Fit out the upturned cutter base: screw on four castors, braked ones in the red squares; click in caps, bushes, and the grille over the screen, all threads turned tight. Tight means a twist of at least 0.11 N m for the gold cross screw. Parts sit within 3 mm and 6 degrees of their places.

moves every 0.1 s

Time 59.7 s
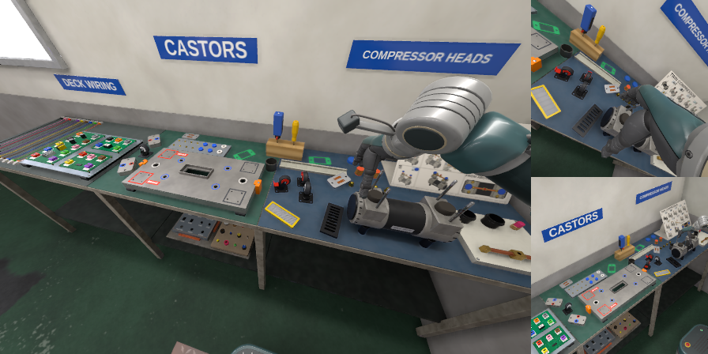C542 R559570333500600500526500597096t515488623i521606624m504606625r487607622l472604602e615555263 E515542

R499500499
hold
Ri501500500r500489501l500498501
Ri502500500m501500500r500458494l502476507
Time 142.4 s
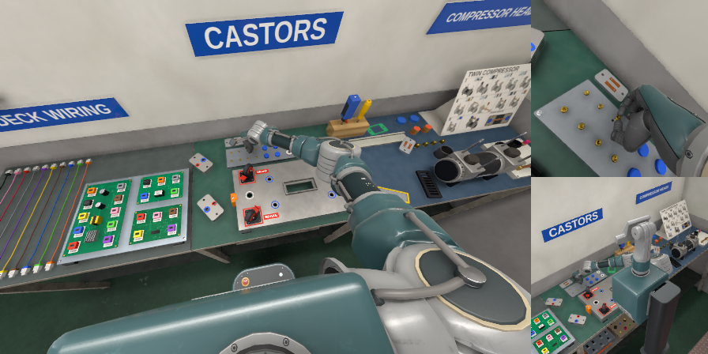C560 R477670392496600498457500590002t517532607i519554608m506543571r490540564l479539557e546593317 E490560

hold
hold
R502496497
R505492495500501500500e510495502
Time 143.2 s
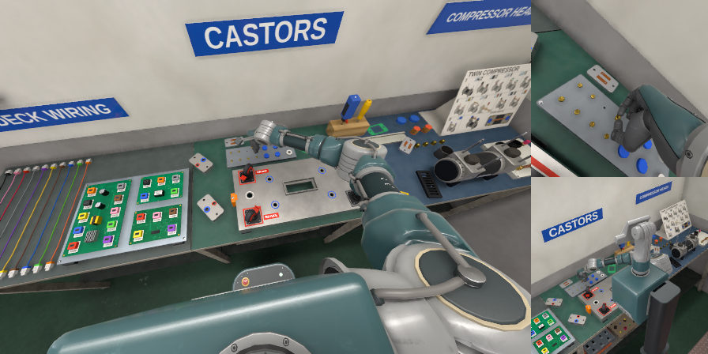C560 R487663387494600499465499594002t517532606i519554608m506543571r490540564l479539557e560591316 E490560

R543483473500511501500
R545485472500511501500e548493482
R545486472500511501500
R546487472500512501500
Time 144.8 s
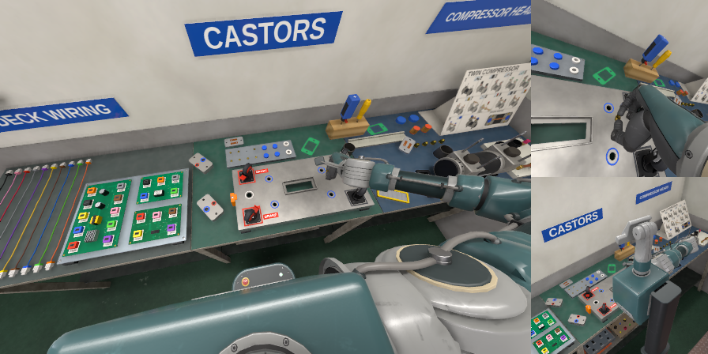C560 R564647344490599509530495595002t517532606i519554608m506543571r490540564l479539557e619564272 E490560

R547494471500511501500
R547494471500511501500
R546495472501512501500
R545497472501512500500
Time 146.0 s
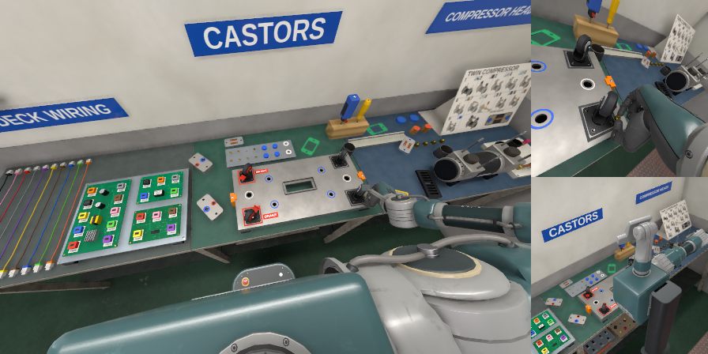C560 R600661324490599514558494582002t517532606i519554608m506543571r490540564l479539557e624548259 E490560

R499512499
R499506499
R499502499
hold
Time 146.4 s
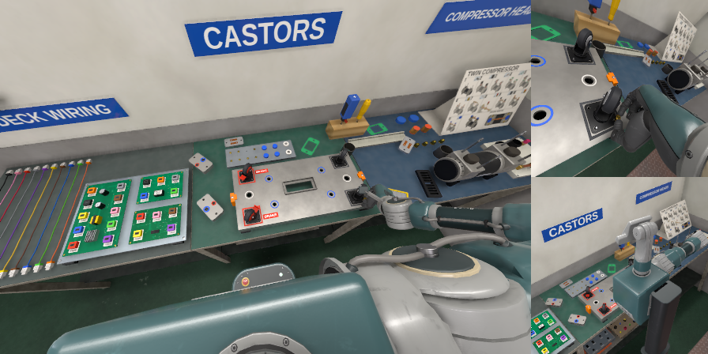C560 R600664324491599514558494582002t517532606i519554608m506543571r490540564l479539557e623551261 E490560

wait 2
R499500500
R499502500
R499504500
R500506499
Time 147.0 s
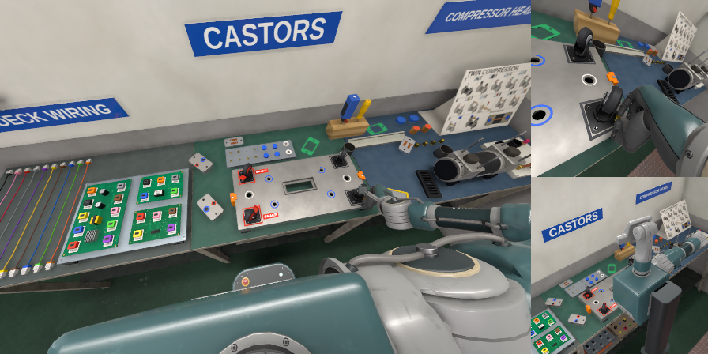C560 R600665324491599514558494582002t517532606i519554608m506543571r490540564l479539557e623552261 E490560

hold
hold
hold
R499500500
R499501500
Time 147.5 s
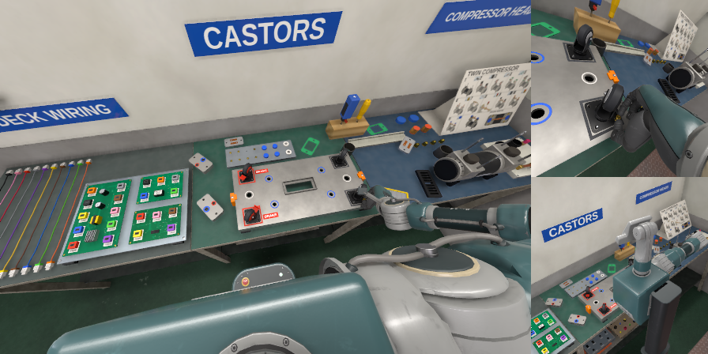C560 R600666324491599514558494582002t517532606i519554608m506543571r490540564l479539557e623552262 E490560

hold
R499501499
hold
hold
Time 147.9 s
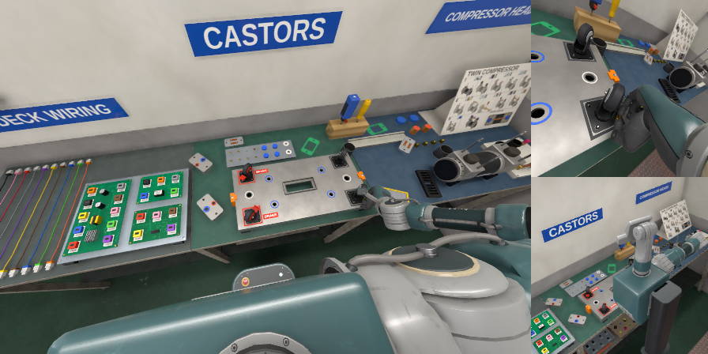C560 R600666324491599514558494582002t517532606i519554608m506543571r490540564l479539557e623553262 E490560

hold
hold
Ri500499500
Rt500499500i500501500
Rt500498500i500502500
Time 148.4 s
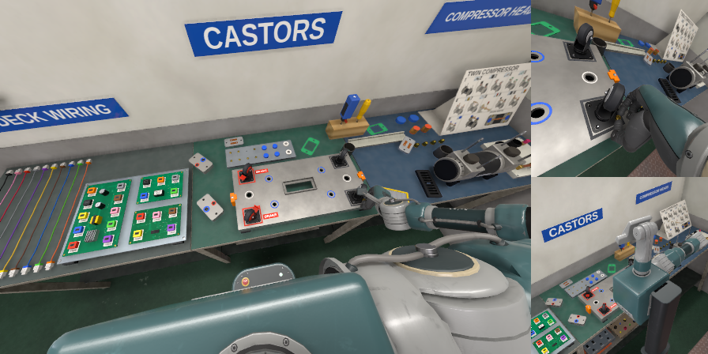C560 R600667324491599514558494582003t517531606i519555608m506543571r490540564l479539557e623553262 E490560

Rt500497501i500503500
Rt500497500i500503500
Ri499507500m500500501r500500501l500500501
Rt501500500m500500502r500500502
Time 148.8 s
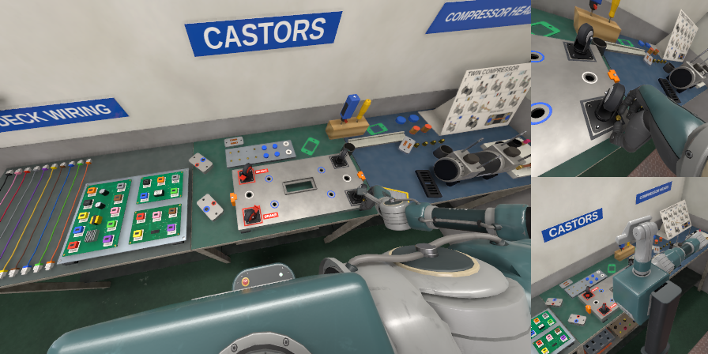C560 R600666324491599514558494582008t517528606i519559608m506543572r490540564l479539557e623553262 E490560

Rt500502500m500500502l500500502
Rt500502500
Rm500500501
Rr500500501
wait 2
R499496499t500499500i499501500
R499492499
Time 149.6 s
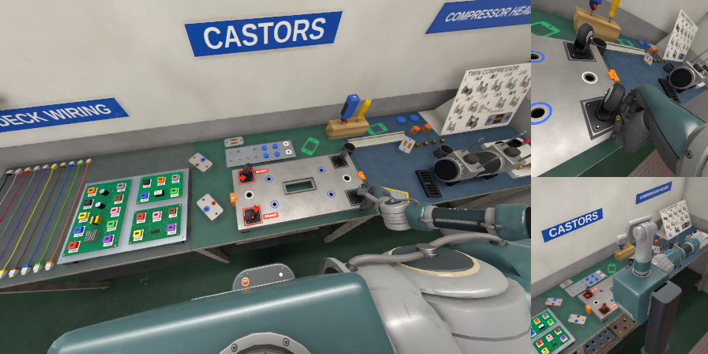C560 R600666324491599514558494582008t517530606i518563608m506543574r490540566l479539559e623553262 E490560

R499484499i500501500
R498477500
R498469500
R496466502
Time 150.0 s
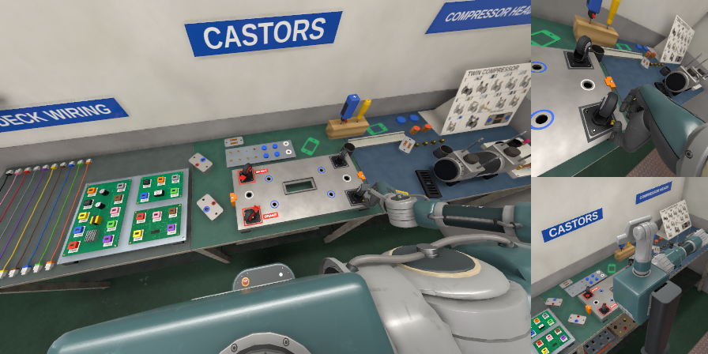C560 R600658324491599514558494581010t517529606i518564608m506543574r490540566l479539559e624546259 E490560

R491467506500499500500
R483473513500498500500
R473481521499497500500
R466489528499496500500
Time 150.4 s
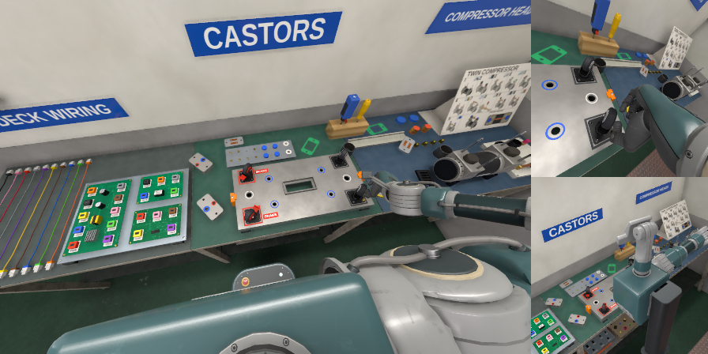C560 R594646329491599513556494583010t517529606i518564608m506543574r490540566l479539559e624542257 E490560

R460495533499495499500
R457499535499495499500
R456501536499495499500
R456503536499496499500e488538533
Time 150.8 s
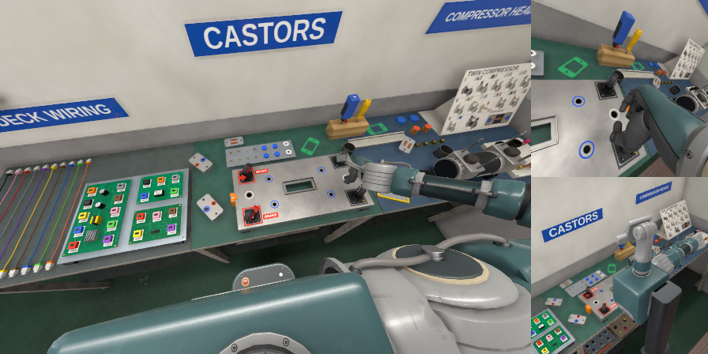C560 R577645342491599510550496587010t517529606i518564608m506543574r490540566l479539559e622557266 E490560

R456504536499496499500e485536534
R456504536500495499500
R457507534499495500500
R457508534499495500500
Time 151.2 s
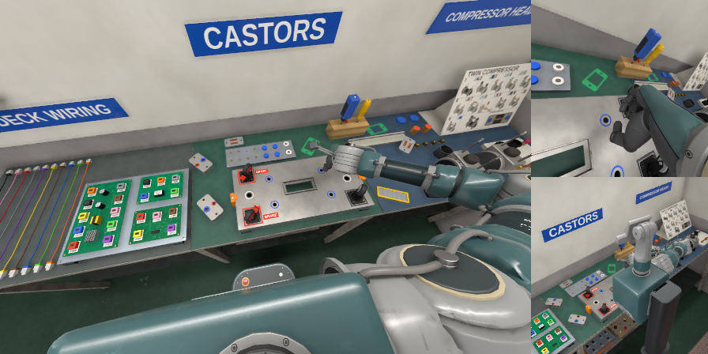C560 R562647355491599508545496589010t517529606i518564608m506543574r490540566l479539559e614572281 E490560

R457509534499496499500
R457511534500496499500
R457513534500495499500
R459514533500495499500e463519531
